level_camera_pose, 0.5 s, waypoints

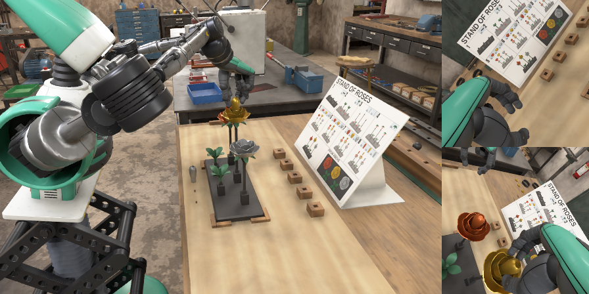R 25 304 913, 1 100 -1, 68 0 73, 29, tips 15 25 124, 24 69 125, 6 69 125, -10 41 65, -21 39 60. L 42 382 1228, 0 100 0, -96 0 29, 30, tips 15 -24 124, 23 -69 125, 6 -69 125, -10 -40 66, -21 -39 60. Base. Camera 598, -2 44 90, 100 4 0
R506576478501600499568500573029t500500500i500500500m500500500r500500500l500500500 L510596557500600500404500529030t500500500i500500500m500500500r500500500l500500500 B500500500

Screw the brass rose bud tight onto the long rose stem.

R507576478501600500468500595029r500499501l501500500 L511596557500600500404500529030i500501499
